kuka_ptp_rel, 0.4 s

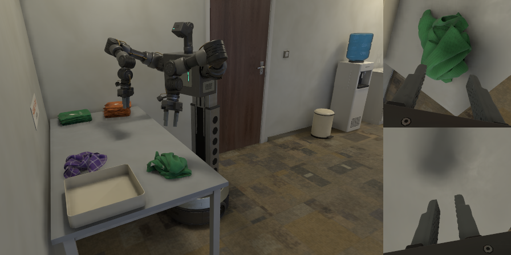R joints 114 19 -114 114 -71 12 73, 481 -160 993, 5 -7 -100, -95 -32 -3, 22. L joints 119 39 -123 121 -72 -9 78, 523 327 995, 32 16 -93, -95 2 -33, 55. Torso joints 730. Base. Camera 1338 1287 1454, -66 -66 -36, -70 72 -2

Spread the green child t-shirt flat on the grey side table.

R: PTP_REL {A1 0.04, A2 0.02, A3 0.03, A4 0.13, A5 -0.01, A6 -0.02, A7 0.11}
L: PTP_REL {A1 -0.35, A2 1.00, A3 -3.32, A4 -7.60, A5 -2.91, A6 -5.03, A7 -14.79}
